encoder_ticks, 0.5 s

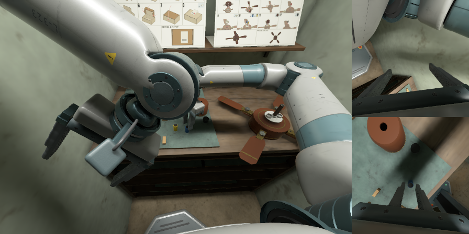R joints 88 38 -90 118 -92 89 149, 523 -153 70, 0 0 -100, -94 -35 0, 36. L joints 130 4 -96 136 -40 101 -79, 276 147 290, 2 71 -70, 30 67 68, 128. Torso joints 715. Base. Camera 134 -17 560, 67 -13 -73, -19 -98 0
3045,2482,1024,3388,998,3065,3745,36,3525,2092,954,3591,1593,3200,1148,128,715,0,0,2048

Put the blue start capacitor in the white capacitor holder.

3019,2483,1011,3385,966,3049,3742,36,3525,2092,954,3592,1593,3200,1148,128,715,0,0,2048
